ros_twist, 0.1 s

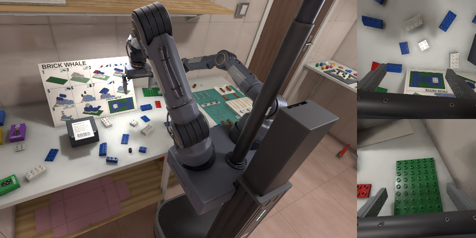R 701 14 839, 16 70 -70, 97 -22 0, 110. L 461 240 1007, 0 0 -100, 0 100 0, 110. Base. Camera -347 538 1551, 64 -44 -63, -47 -87 13

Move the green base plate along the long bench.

right_twist: {linear: {x: 0.000, y: 0.001, z: -0.053}, angular: {x: 0.00, y: 0.00, z: 0.00}}
right_gripper: {position: 0.110}
left_twist: {linear: {x: 0.000, y: 0.000, z: 0.000}, angular: {x: 0.00, y: 0.00, z: 0.00}}
left_gripper: {position: 0.110}
cmd_vel: {linear: {x: 0.000, y: 0.000}, angular: {z: 0.00}}
